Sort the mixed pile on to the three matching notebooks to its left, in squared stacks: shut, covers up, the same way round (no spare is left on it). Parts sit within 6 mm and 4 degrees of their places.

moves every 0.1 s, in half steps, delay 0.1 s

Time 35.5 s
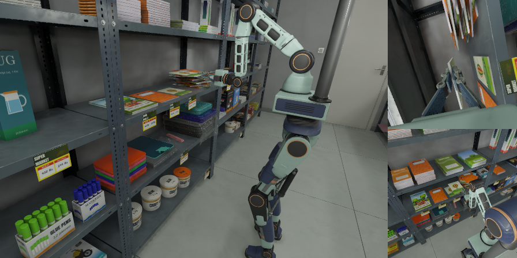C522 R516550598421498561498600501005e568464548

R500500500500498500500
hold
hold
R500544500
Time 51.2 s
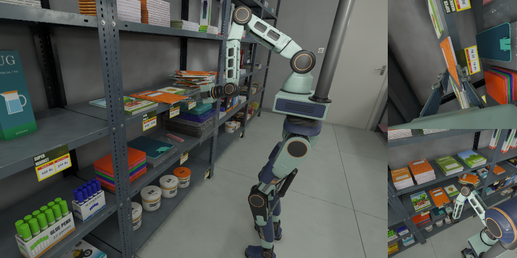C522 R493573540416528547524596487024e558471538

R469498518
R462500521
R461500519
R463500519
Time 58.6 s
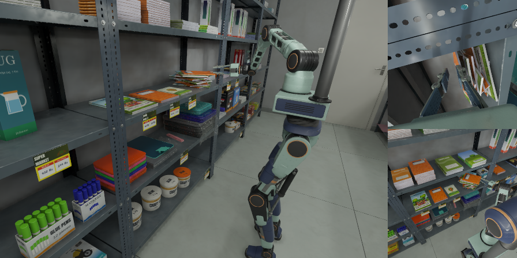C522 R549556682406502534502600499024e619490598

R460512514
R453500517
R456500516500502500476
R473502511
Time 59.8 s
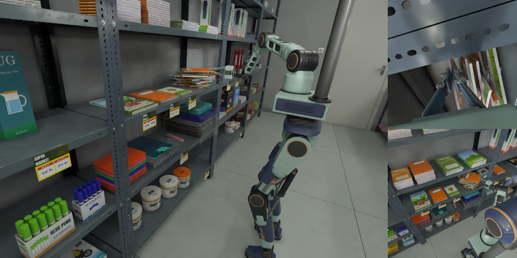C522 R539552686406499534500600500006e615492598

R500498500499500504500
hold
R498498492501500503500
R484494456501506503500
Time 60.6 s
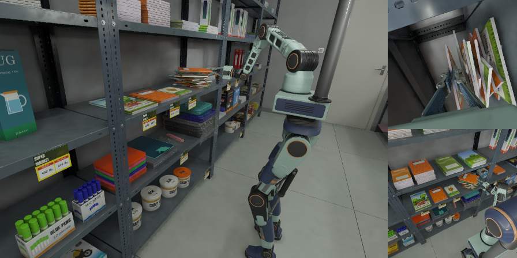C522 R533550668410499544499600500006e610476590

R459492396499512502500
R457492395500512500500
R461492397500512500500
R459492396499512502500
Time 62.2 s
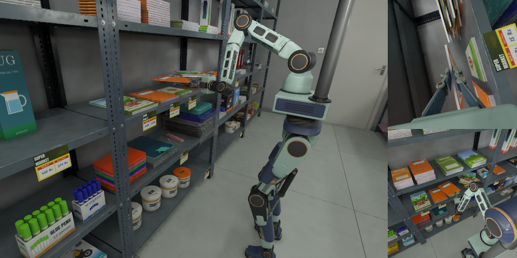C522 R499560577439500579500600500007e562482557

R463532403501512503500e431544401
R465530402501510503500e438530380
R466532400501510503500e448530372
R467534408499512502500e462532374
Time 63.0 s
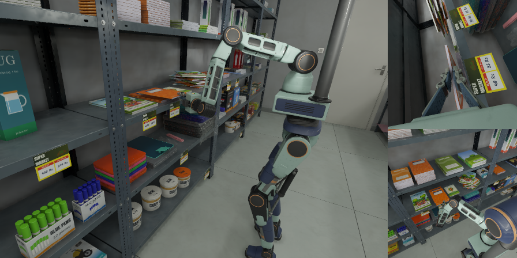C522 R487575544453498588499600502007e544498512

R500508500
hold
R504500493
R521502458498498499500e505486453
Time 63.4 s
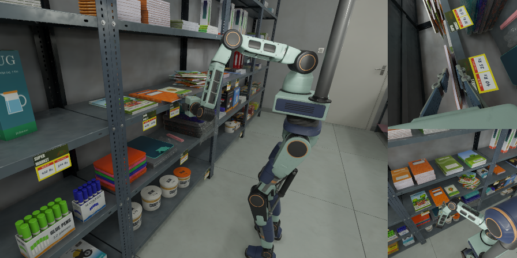C522 R487577544453498588499600502024e544499511

R536502428495496497500e512470417
R530494448492488494500e515458445
R511490491490478493500
R502490511488472492500
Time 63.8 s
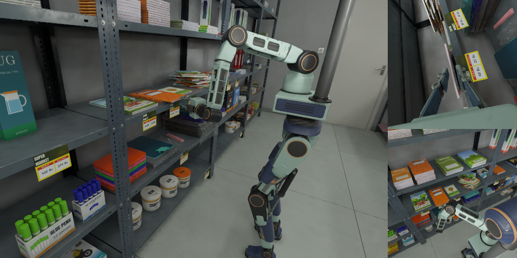C522 R493577534447503585501600498024e547490501

R503490509488472492500
R502490508489472491500
R501488510491472489500
R502488511491472489500
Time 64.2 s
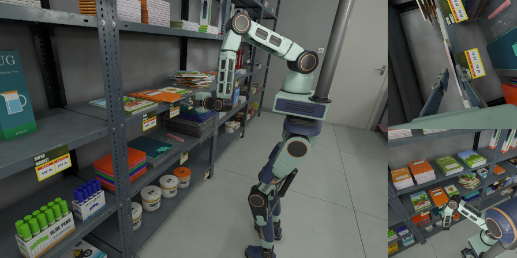C522 R493574536430514570510599490024e551477508

R503488509491470489500
R502490508491470489500
R502490508493474488500
R502494504496484492500
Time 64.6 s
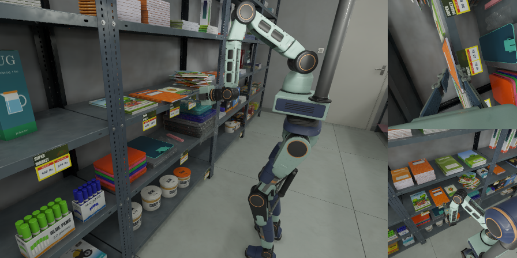C522 R493572539418525552521597487024e557466516

R502498501
hold
hold
hold
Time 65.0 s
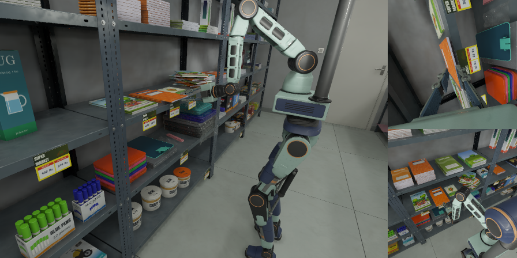C522 R494572539417527548524596486024e558465517

hold
R500500500
R502500501
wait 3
R488498497500496500500
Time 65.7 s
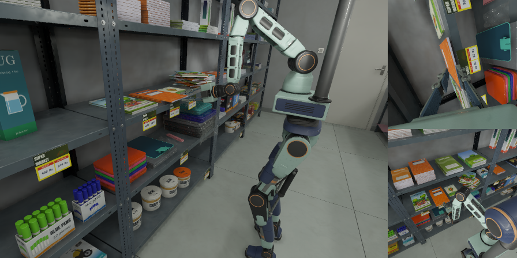C522 R494572539417527548524596486024e558465517

R474496495500494500500
R468496505
R467498514500500500500
R465500520
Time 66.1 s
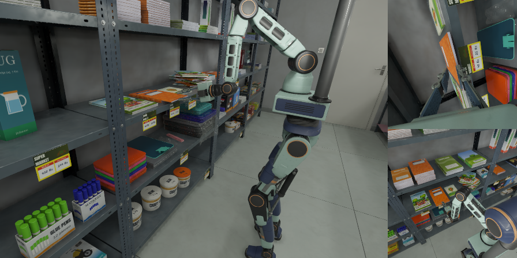C522 R486571540416527546524596487024e558465518

R465500520500502500500
R465500520
R465500520500502500500
R466500518
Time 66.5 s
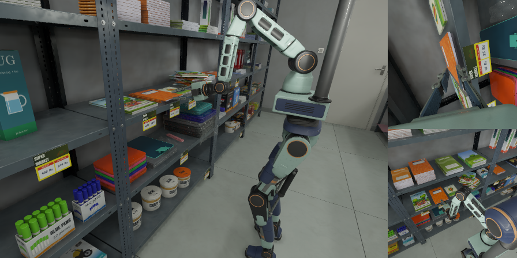C522 R479571544416527547524596487024e558466520

R467500517
R481500511
hold
hold
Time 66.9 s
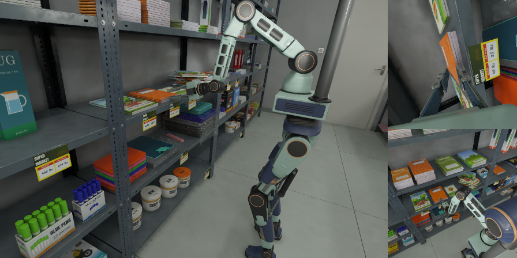C522 R475571547416527548524596486024e557467521

R532482509501502503500
R564466523504502505476
R567468552506502509500
R554476582507504512500
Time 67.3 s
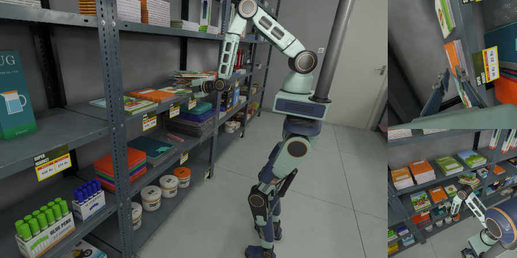C522 R487565555416522549519598489004e560463524

R550480598508504513500
R549478595508504513500
R549476595507504512500e507506543
R548476594507504512500e509506544
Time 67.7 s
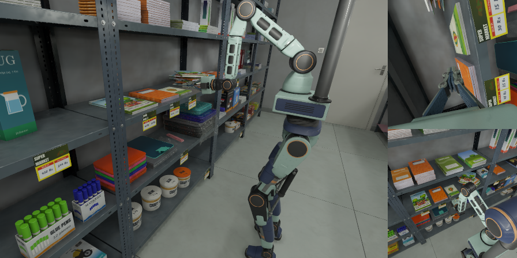C522 R496561573416513552511599493000e562464534

R549476595506504509500e514504548
R551476597504504508500e519500547
R550472594506504506500e523494544
R550470594504504505500e529490543
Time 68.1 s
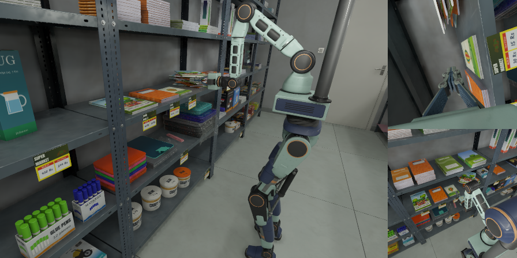C522 R507555594416506554505600497000e566463544

R549470593e532484538
R547468592500504500500
R549466593
R548466590499504497500
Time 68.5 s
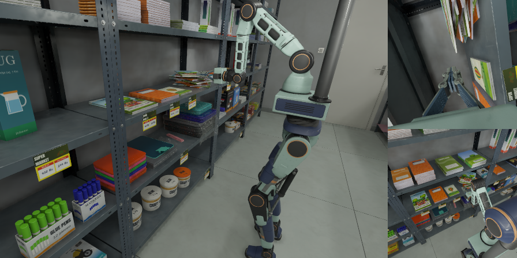C522 R519547617418505556504600497000e574459552

R549466593498504496500
R548464590496504495500e540474515
R548464590497504493500e538476511
R548464590497502493500e539480514
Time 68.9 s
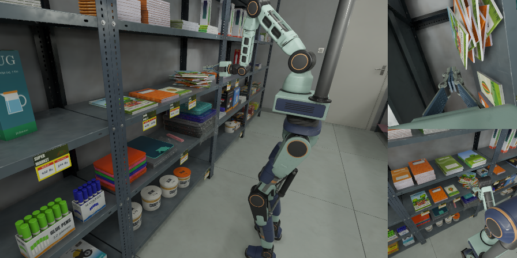C522 R528540634419509558508600495000e584454557

R550464591496504495500e538484516
R547466584496504495500e533488515
R527480549
R509492516
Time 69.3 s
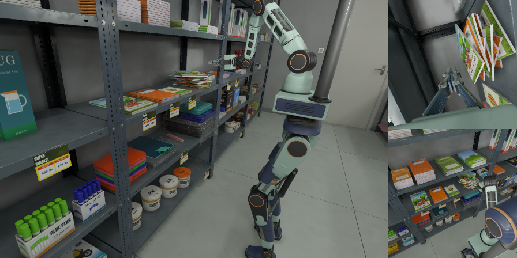C522 R537534651420514559511599492000e591452560

hold
hold
R466516523496494492500
R432532548490488486500
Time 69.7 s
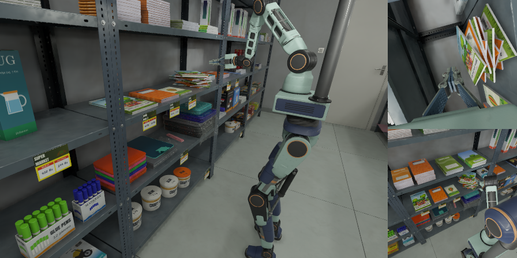C522 R534535653419516557513599491000e590453561

R420542559489486483500
R423538557489488483500e473548530
R423536557489488483500e472554532
R422538556492486483500e476562537
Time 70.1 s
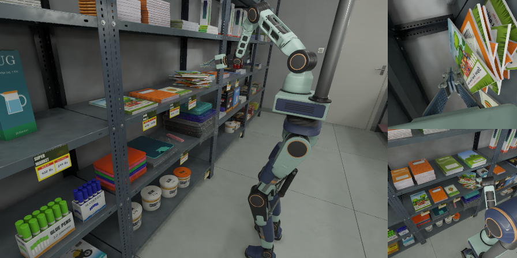C522 R514545667416532545528595485000e585463568

R425538555492486483500e479570539
R431538553493490486500
R450544536497494491500
R475548512498498496500
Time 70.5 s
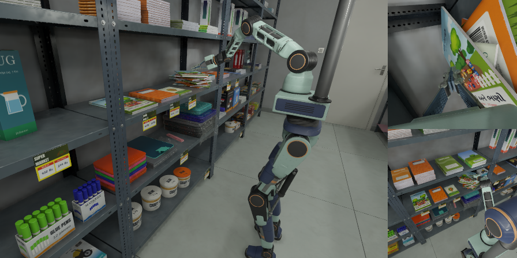C522 R502554676417542536539591483000e581479577

R497530483
R509512461500500500500
R512512446
R513512444
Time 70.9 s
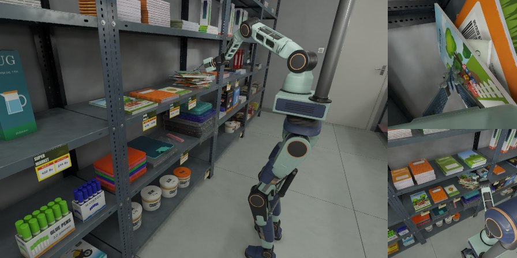C522 R503555670417541537537591484000e580476574

R513512444
R513514448
R507512464
hold
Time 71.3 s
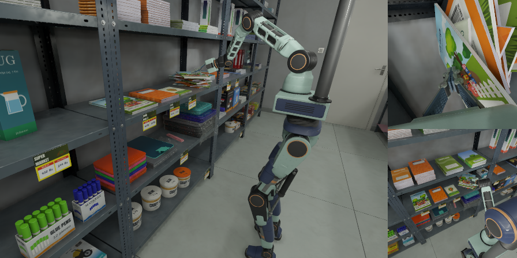C522 R506555660417541538537591484000e580469569

R501512496
hold
R499510497
R499498497
R501484491498500499524
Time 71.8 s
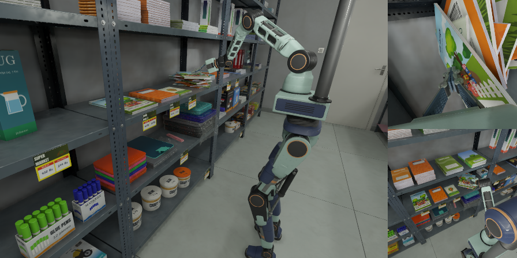C522 R506555660417541537538591483000e581469569

R511482459503510507500e494464462
R521488425507522514500e483454438
R525496408509528518500e478460432
R528498408511530519500e473470432
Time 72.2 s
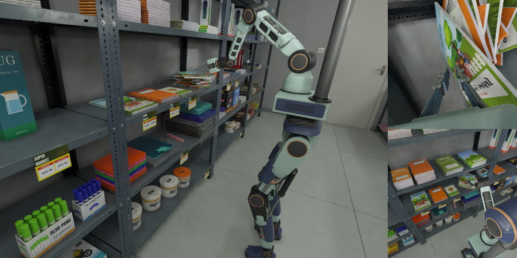C522 R510551647419532550527595483024e578460558

R527500412511530517500e468482433
R528498411513530516500
R529500413516530516500
R528510422516528516500
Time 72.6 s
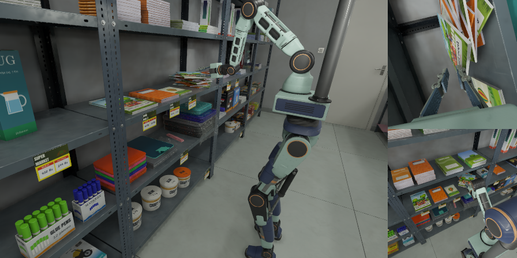C522 R516551628430516569511599488024e571458544

R516536451518520517500
R505558482519510518500
R491546511514504512500
R482518524
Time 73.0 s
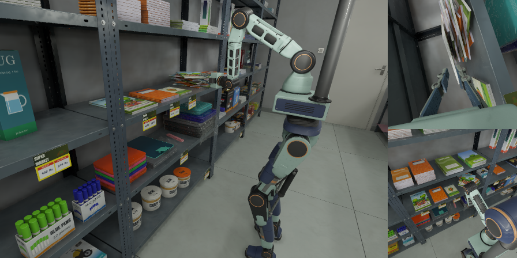C522 R517559622436501577500600499024e559474544

R477500528
R476498529e498506503
R474500531
R478500526500500500476
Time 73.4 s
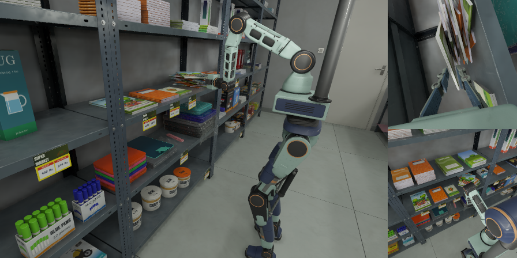C522 R512559629436500577500600500024e559476546

R489500517
R497502505
R500500500
R500496500
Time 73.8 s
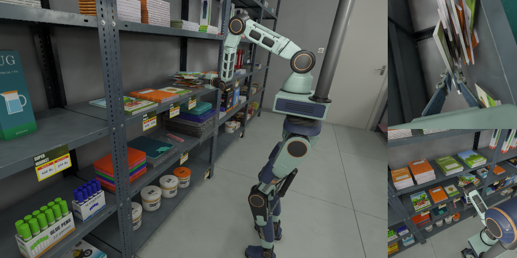C522 R510559631436499577500600501007e559477547

R500478500500500500500
R501462498502500501500
R501470498
R500484500505500503500
